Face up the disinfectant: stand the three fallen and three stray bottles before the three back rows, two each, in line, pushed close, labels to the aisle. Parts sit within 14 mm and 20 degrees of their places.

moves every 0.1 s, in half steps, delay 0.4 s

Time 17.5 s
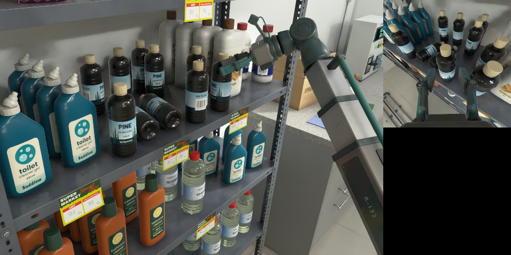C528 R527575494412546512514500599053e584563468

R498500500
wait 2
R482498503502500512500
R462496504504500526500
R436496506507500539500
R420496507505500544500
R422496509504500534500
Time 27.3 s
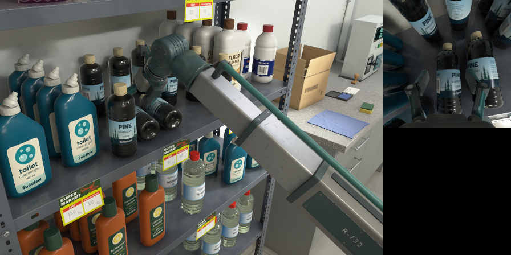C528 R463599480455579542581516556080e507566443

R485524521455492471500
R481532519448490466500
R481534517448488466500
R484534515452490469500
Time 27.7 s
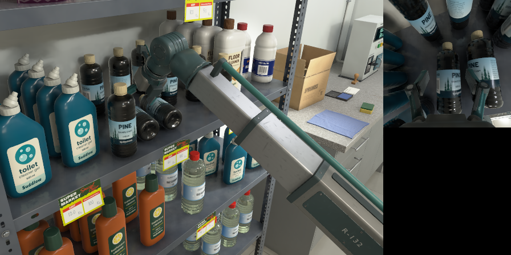C528 R463599480457581539581516556080e506565446

R487534510461492472500
R491532506470494479500
R492532503477494484500
R494528501484496490500
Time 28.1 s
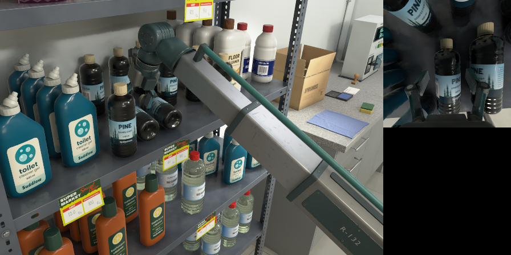C528 R460603483470594515581517556080e495561462

R494526499489498494500
R496520499493498495500
R498514498495500497460
R498508498498500498460
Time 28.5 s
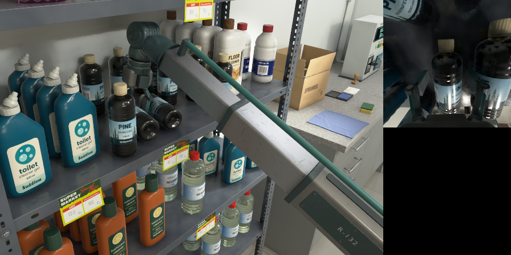C528 R459608485481598497581517556080e487563473

R500504500500500498460
R500502500500500500460
R500502500500500500490
R500502500500500500490
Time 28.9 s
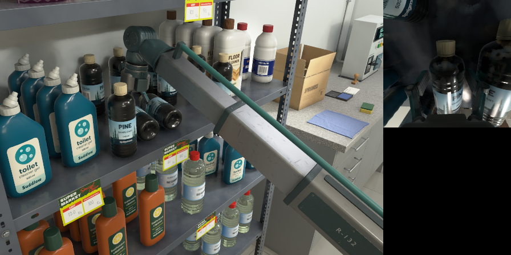C528 R458612485485598491581518556080e484566476

R498502500502500500490
R498496500507500503490
R498486500513500508490
R498472500523500516490
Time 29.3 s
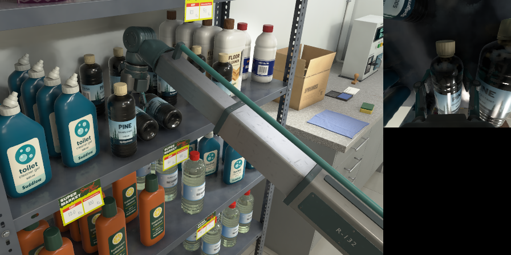C528 R458612485486598490581518556061e484566476

R500456500534500525490
R503444495546500533490
R507436493553500538500
R512432486557500541500
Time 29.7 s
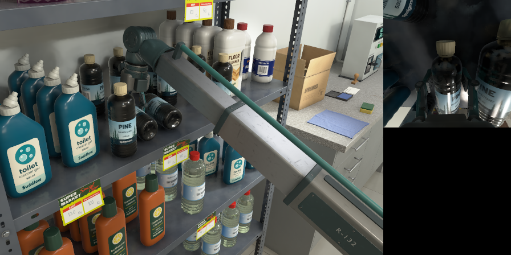C528 R458612485485598492581517556056e484566475

R515432479560500543500
R520436472562500542500
R523440468562500542500
R527448465559500541500
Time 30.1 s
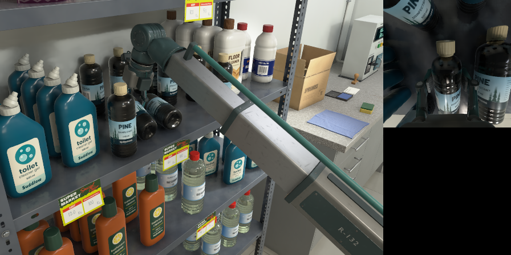C528 R457606484472596510579517559056e493562463

R526456463555500538500
R525464466546500533500
R519474470534500525500
R511484482521500515500
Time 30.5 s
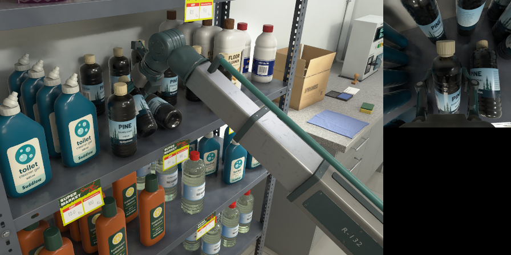C528 R460596481450576542575513565056e507565445

hold
hold
R502496498
hold
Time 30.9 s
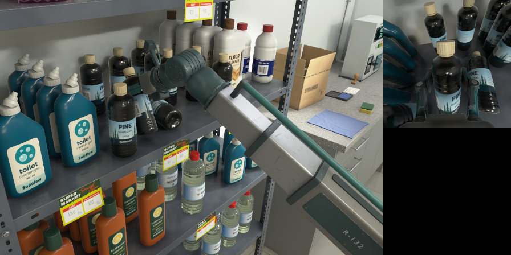C528 R463590476439553558573509568056e518573430

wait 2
R522490496500504498500
R548478494501510496500
R585464496503516491500
R610456502504522489500
